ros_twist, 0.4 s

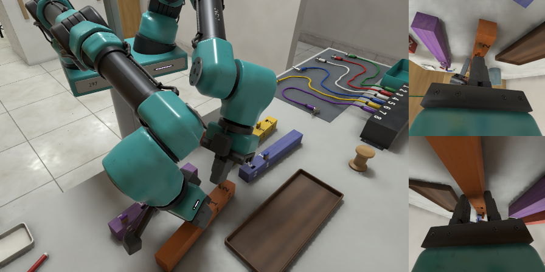R 870 -119 39, 6 45 -89, -89 -38 -25, 31. L 836 -46 73, 21 -44 -88, 92 40 2, 0. Camera 1138 -263 489, -66 39 -64, 50 86 1

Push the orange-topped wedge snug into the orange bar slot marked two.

right_twist: {linear: {x: 0.000, y: 0.000, z: 0.000}, angular: {x: 0.00, y: 0.00, z: 0.00}}
right_gripper: {position: 0.000}
left_twist: {linear: {x: 0.000, y: 0.000, z: -0.013}, angular: {x: 0.00, y: 0.00, z: 0.00}}
left_gripper: {position: 0.000}
